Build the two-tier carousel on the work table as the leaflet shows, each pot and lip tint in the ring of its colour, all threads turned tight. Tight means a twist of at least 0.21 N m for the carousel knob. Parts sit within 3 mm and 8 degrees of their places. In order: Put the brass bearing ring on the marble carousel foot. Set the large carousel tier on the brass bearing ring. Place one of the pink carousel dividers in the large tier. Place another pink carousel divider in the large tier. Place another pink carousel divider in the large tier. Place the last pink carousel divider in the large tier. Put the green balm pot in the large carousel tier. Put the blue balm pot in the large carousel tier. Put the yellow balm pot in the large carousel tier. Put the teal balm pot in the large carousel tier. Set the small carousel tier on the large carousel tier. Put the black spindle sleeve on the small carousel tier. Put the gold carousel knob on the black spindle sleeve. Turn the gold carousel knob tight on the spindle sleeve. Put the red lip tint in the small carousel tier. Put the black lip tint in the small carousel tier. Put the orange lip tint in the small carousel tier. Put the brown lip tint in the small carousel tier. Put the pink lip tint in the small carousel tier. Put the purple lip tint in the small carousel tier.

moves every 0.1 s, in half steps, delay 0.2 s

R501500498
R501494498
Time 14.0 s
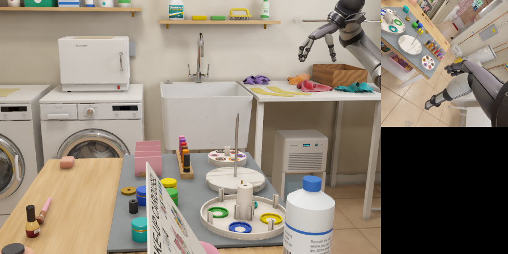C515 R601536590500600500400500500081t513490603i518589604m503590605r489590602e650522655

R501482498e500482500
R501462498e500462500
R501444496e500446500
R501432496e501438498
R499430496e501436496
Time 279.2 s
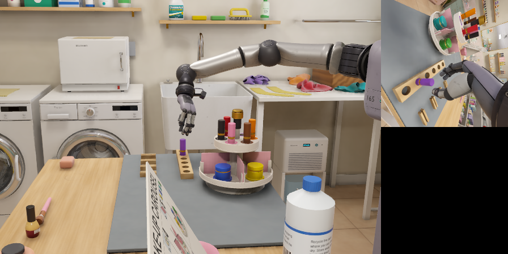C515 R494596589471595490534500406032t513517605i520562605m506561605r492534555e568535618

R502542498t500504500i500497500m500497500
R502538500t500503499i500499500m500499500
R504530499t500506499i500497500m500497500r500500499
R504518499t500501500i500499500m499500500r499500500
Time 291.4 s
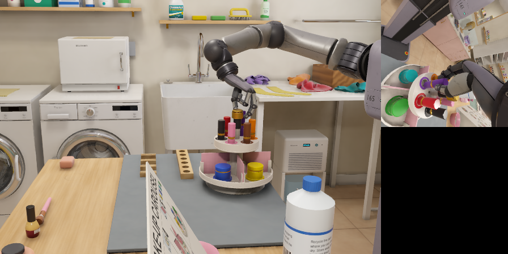C515 R537572548490597477591499458012t513527604i519550605m505553605r491536547e570519616

hold
R502506500
R502506498
hold
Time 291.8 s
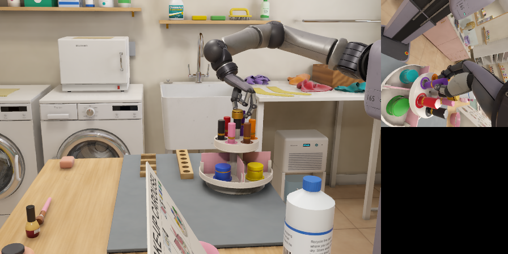C515 R537572548490597477591499457012t513527604i520550605m505552604r491536547e570519617

hold
R500506498
R500508498
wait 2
R500508498
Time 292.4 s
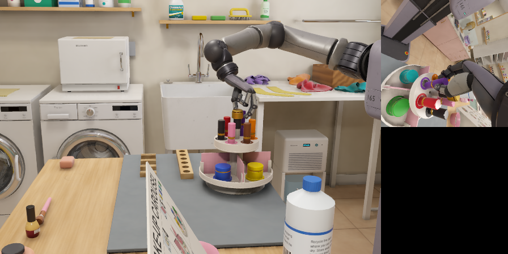C515 R537572548490597477590499457012t513527604i520551605m505553604r491536547e570519617

Rt500519493m500489496
R500506498
hold
R500506498502500500500
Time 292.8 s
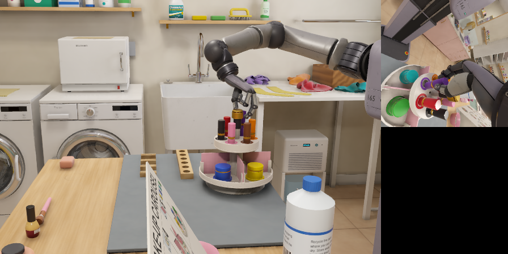C515 R537572548490597477590499457012t513527604i520551605m505553604r491536547e570519617

hold
R497506496
R496504499
hold
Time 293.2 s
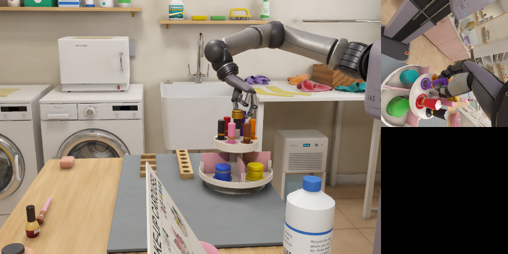C515 R537572548490597477590499457012t512528604i520551605m506553605r491536547e570519617

R498502500
R502500502
hold
hold
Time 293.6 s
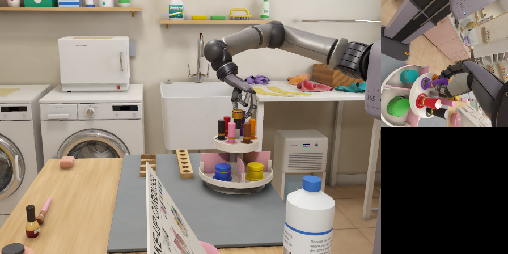C515 R537572548490597477591499458012t512527604i520551605m506553605r491536547e570519617

R504498497t503519493
R504500499
R504502499
R502504500
